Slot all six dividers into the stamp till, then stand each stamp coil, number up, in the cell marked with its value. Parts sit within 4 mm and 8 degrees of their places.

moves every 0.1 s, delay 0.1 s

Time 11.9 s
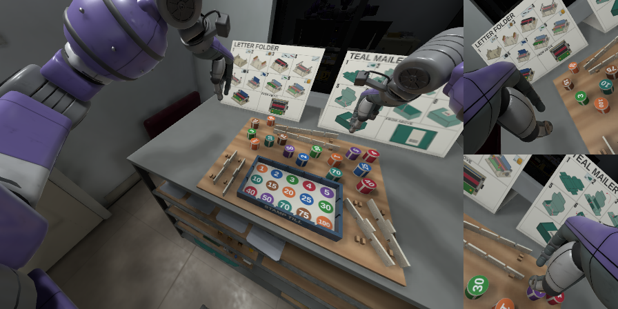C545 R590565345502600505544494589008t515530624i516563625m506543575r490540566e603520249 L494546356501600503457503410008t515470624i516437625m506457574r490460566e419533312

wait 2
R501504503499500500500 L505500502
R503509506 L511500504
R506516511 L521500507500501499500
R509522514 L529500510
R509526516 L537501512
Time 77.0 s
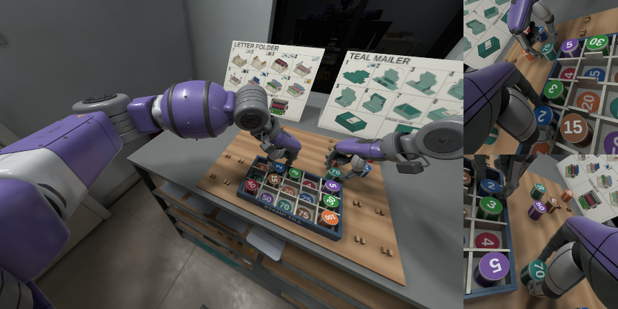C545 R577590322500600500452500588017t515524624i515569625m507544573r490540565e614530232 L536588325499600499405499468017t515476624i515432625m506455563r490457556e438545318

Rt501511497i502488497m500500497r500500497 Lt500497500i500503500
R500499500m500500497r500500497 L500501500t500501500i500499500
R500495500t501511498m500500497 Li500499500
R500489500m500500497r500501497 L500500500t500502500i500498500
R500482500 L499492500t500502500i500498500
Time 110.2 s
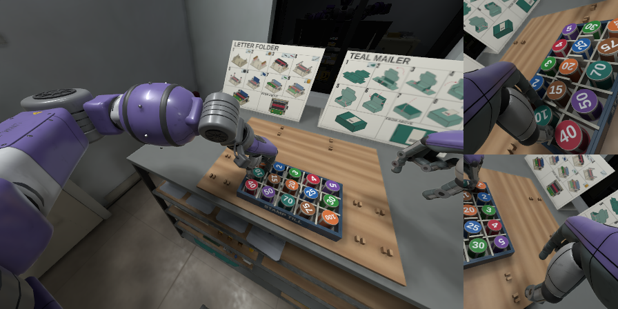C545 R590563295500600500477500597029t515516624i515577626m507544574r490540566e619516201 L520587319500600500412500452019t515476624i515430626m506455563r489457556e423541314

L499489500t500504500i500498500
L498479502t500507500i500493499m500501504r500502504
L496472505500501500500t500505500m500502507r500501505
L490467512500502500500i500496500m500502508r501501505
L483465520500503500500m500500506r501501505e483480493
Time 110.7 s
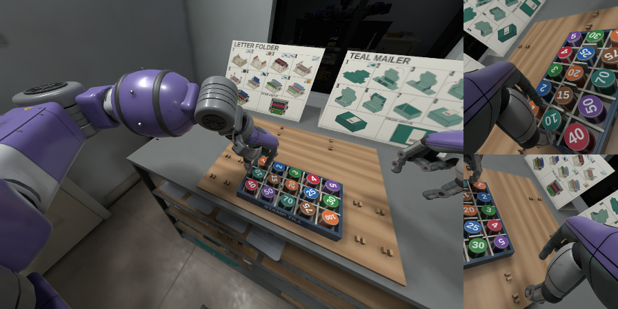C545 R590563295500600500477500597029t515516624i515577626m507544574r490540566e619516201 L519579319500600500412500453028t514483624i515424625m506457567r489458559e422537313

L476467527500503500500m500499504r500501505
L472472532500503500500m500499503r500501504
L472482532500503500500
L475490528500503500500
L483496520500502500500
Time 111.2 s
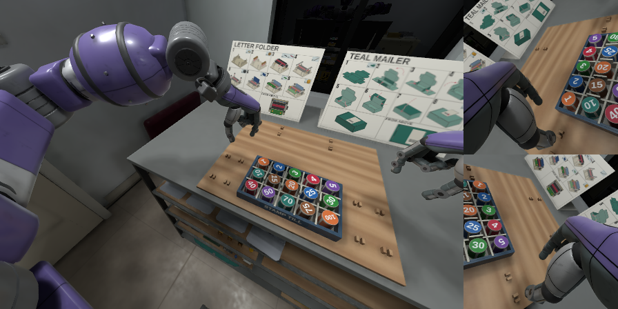C545 R590563295500600500477500597029t515516624i515577626m507544574r490540566e619516201 L505564335500600500409500458029t514484624i515423625m506456574r490460566e411531307

L490499512500502500500
L495500506
hold
hold
hold
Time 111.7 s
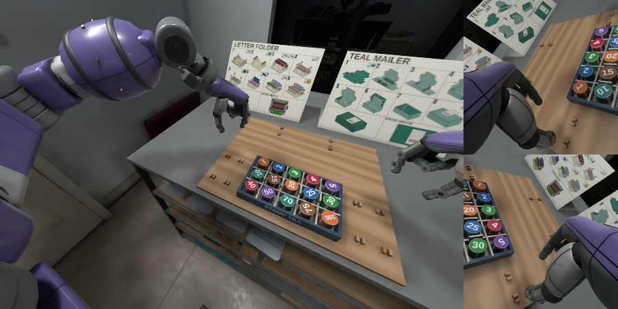C545 R590563295500600500477500597029t515516624i515577626m507544574r490540566e619516201 L500563340500600500408500460029t514484624i515423625m506456574r490460566e410531306

hold
hold
L501500499
hold
hold
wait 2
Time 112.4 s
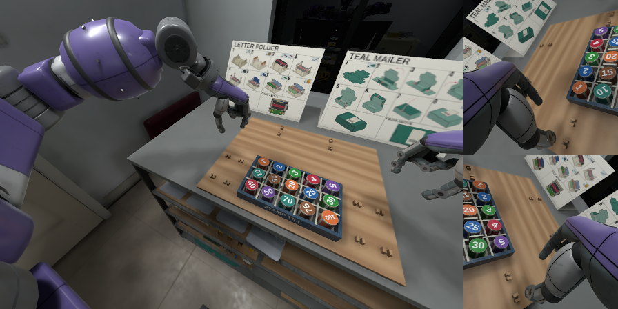C545 R590563295500600500477500597029t515516624i515577626m507544574r490540566e619516201 L501563339500600500408500460029t514484624i515423625m506456574r490460566e410531307

hold
hold
hold
hold
hold
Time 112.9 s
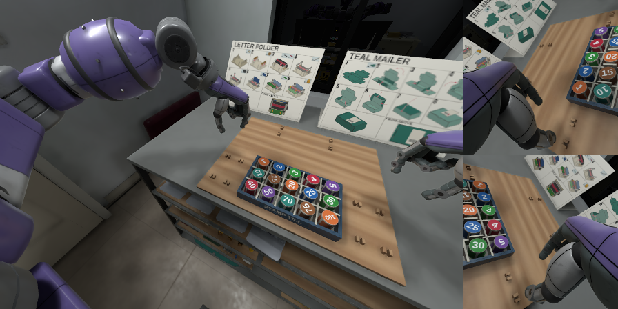C545 R590563295500600500477500597029t515516624i515577626m507544574r490540566e619516201 L501563339500600500408500460029t514484624i515423625m506456574r490460566e410531307

done
